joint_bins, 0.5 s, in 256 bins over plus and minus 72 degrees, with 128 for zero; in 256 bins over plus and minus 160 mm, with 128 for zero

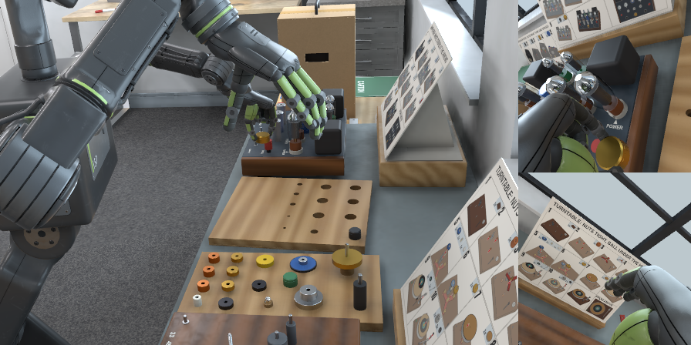R joints 131 65 -85 105 -93 104 -129, 422 -337 453, 0 0 -100, 97 -26 0, 96, tips 15 -12 123, 21 106 124, 4 106 125, -13 107 122, -28 104 102. L joints 75 89 -84 123 50 -68 73, 417 430 137, 0 -1 -100, -87 -50 0, 19, tips 15 -23 124, 14 -70 125, 6 -44 63, -10 -41 57, -22 -41 52. Torso joints 437. Base. Camera 399 -1087 735, 0 91 -42, 100 -3 -7

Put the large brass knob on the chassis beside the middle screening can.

128 128 128 128 128 128 128 255 128 128 128 128 128 128 128 128 128 128 128 128 128 128 128 128 137 136 102 143 134 106 10 128 128 128 128 128 128 128 128 128 128 128 128 128 128 128 128 128 128 128
